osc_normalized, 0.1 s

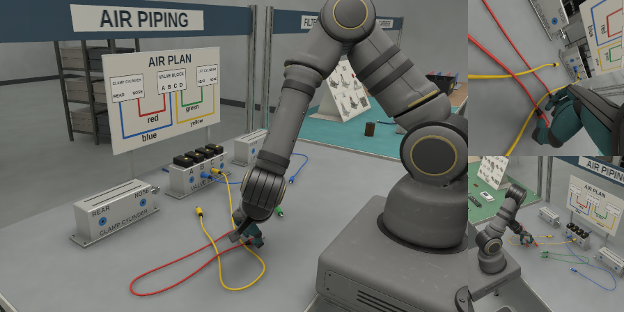R 358 107 8, -13 -30 -95, 92 -38 -1, 11, tips 15 23 91, 15 56 91, 5 36 62. Base. Camera -11 650 450, 57 -74 -35, -79 -61 1

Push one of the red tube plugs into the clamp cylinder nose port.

[0.007, 0.021, -0.003, 0.000, 0.000, 0.000, 0.74, 0.000, 0.000, 0.000, 0.000, 0.000, 0.000, 0.000, 0.000, 0.000, 0.000, 0.000, 0.000]
